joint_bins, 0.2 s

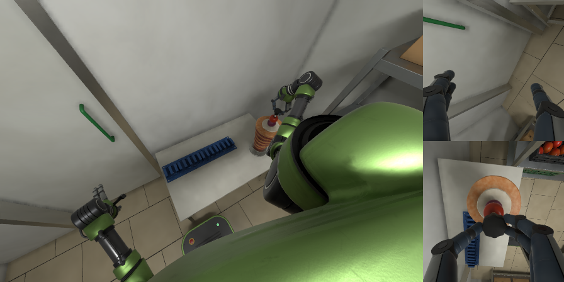R joints 58 39 80 37 -100 124, 465 -702 462, 0 0 -100, -98 -19 0, 33, tips 0 -25 145, 12 24 146, -12 24 146. L joints 16 -13 124 0 -100 0, 478 334 332, 74 22 -64, -61 -17 -77, 126, tips 0 75 145, 12 -74 147, -12 -74 147. Torso joints 797. Base. Head -29 56. Camera 96 -37 1071, 49 -27 -83, -48 -88 0

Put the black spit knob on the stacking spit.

128 127 127 128 130 127 36 128 128 128 128 128 128 128 128 128 128 128 128 128 128 128 255 128 128 128 128 128 128 128 128 128 128 128 128 128 128 128
